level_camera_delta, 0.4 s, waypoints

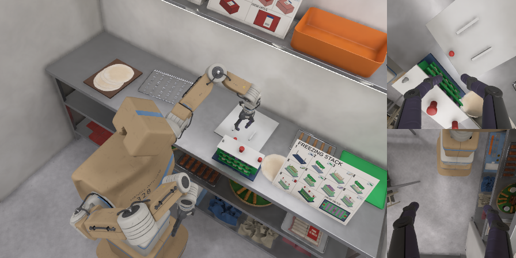R 66 1172 456, 0 100 0, 52 0 85, 126, tips 0 -74 146, 0 74 147. L 393 1245 1027, 1 100 -2, 92 0 39, 35, tips 0 27 146, 0 -26 146. Base. Camera 1414, 7 78 62, 100 -9 0

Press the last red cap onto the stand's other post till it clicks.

R501500499500500500500 L490580525502491501501i500499500 B500500500
